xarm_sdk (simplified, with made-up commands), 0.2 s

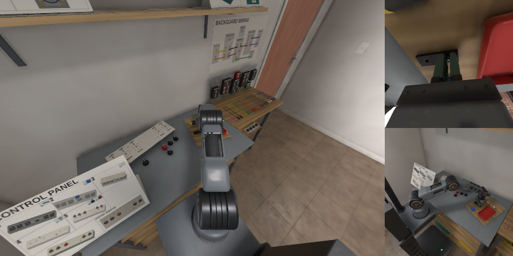R 559 -325 36, 1 0 -100, -21 -98 0, 9. Base. Camera 8 122 750, 59 -39 -71, -54 -84 0
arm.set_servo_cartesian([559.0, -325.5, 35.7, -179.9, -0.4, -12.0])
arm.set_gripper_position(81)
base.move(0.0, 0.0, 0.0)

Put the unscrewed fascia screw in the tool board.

arm.set_servo_cartesian([559.0, -325.5, 33.6, -179.9, -0.4, -12.0])
arm.set_gripper_position(217)
